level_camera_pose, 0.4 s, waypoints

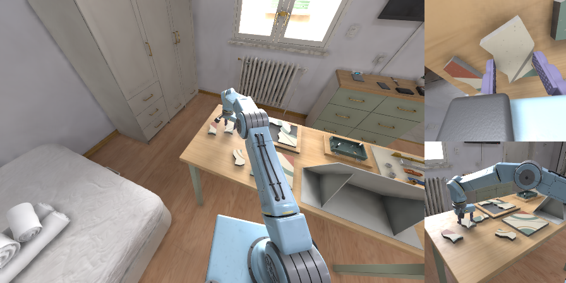R 94 616 694, 0 100 0, 83 0 -55, 53. Base. Camera 660, 0 75 66, 100 0 0
R524654423500600500583500445053 B500500500

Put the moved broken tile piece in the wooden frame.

R541646422501600500597499475043
